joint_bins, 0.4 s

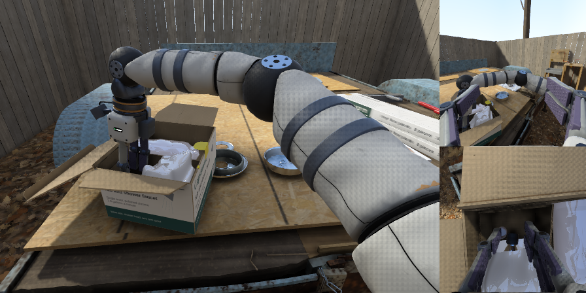R joints -46 145 -112 58 110 81 -7, 583 -280 189, 15 7 -99, 45 -89 0, 42. L joints 135 40 93 105 1 -30 113, 367 -73 486, -11 -99 1, -99 11 1, 110. Torso joints 371. Camera 129 -69 487, 58 -67 -46, -75 -66 0

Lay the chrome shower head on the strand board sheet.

123 130 125 126 127 136 126 88 143 107 110 147 135 219 135 234 128
